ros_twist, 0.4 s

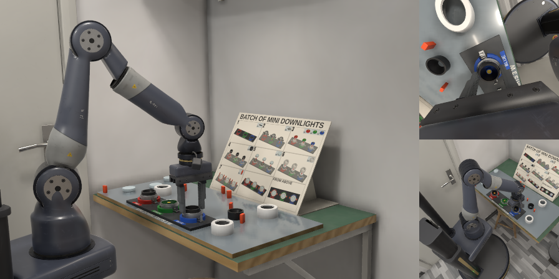R 350 -196 57, 0 0 -100, -93 37 0, 50. Base. Camera -649 -1051 453, 78 61 -16, 61 -79 -3

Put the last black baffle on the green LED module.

twist: {linear: {x: 0.004, y: -0.003, z: 0.014}, angular: {x: 0.00, y: 0.00, z: 0.00}}
gripper: {position: 0.057}
cmd_vel: {linear: {x: 0.000, y: 0.000}, angular: {z: 0.000}}
